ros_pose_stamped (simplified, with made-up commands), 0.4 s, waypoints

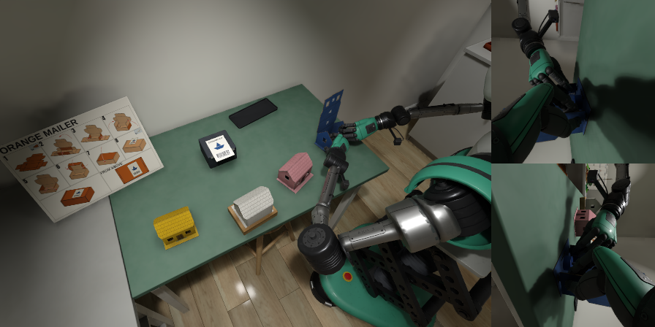R 481 -48 30, 73 22 -65, -17 98 14, 0, tips 16 38 124, 21 50 125, 4 51 124, -13 47 121, -27 51 110. L 474 42 29, 74 -17 -65, 10 98 -14, 0, tips 16 -37 124, 21 -49 124, 5 -50 124, -13 -49 122, -28 -52 110. Base. Camera 95 716 861, 49 -33 -80, -58 -81 -2
right_pose: {position: {x: 0.4810, y: -0.0479, z: 0.0305}, orientation: {x: -0.048, y: 0.906, z: 0.101, w: 0.407}}
right_gripper: {position: 0.0000}
right_thumb: {thumb_x: 0.0157, thumb_y: 0.0375, thumb_z: 0.1239}
right_index: {index_x: 0.0209, index_y: 0.0499, index_z: 0.1248}
right_middle: {middle_x: 0.0039, middle_y: 0.0511, middle_z: 0.1239}
right_ring: {ring_x: -0.0127, ring_y: 0.0468, ring_z: 0.1208}
right_little: {little_x: -0.0273, little_y: 0.0513, little_z: 0.1095}
left_pose: {position: {x: 0.4742, y: 0.0419, z: 0.0289}, orientation: {x: 0.017, y: 0.909, z: -0.086, w: 0.407}}
left_gripper: {position: 0.0000}
left_thumb: {thumb_x: 0.0157, thumb_y: -0.0367, thumb_z: 0.1235}
left_index: {index_x: 0.0212, index_y: -0.0490, index_z: 0.1241}
left_middle: {middle_x: 0.0046, middle_y: -0.0497, middle_z: 0.1242}
left_ring: {ring_x: -0.0127, ring_y: -0.0493, ring_z: 0.1218}
left_little: {little_x: -0.0284, little_y: -0.0521, little_z: 0.1099}
base: {forward: 0.0000, left: 0.0000, turn_left: 0.000}

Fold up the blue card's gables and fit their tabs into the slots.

right_pose: {position: {x: 0.4828, y: -0.0504, z: 0.0311}, orientation: {x: -0.051, y: 0.906, z: 0.108, w: 0.405}}
right_thumb: {thumb_x: 0.0214, thumb_y: 0.0505, thumb_z: 0.1196}
right_index: {index_x: 0.0204, index_y: 0.0428, index_z: 0.1216}
right_middle: {middle_x: 0.0041, middle_y: 0.0502, middle_z: 0.1229}
right_ring: {ring_x: -0.0117, ring_y: 0.0468, ring_z: 0.1208}
right_little: {little_x: -0.0283, little_y: 0.0480, little_z: 0.1081}
left_pose: {position: {x: 0.4744, y: 0.0420, z: 0.0290}, orientation: {x: 0.015, y: 0.909, z: -0.089, w: 0.407}}
left_thumb: {thumb_x: 0.0199, thumb_y: -0.0507, thumb_z: 0.1185}
left_index: {index_x: 0.0203, index_y: -0.0417, index_z: 0.1208}
left_middle: {middle_x: 0.0040, middle_y: -0.0467, middle_z: 0.1235}
left_ring: {ring_x: -0.0118, ring_y: -0.0474, ring_z: 0.1206}
left_little: {little_x: -0.0280, little_y: -0.0487, little_z: 0.1087}
base: {forward: 0.0001, left: 0.0000, turn_left: 0.000}
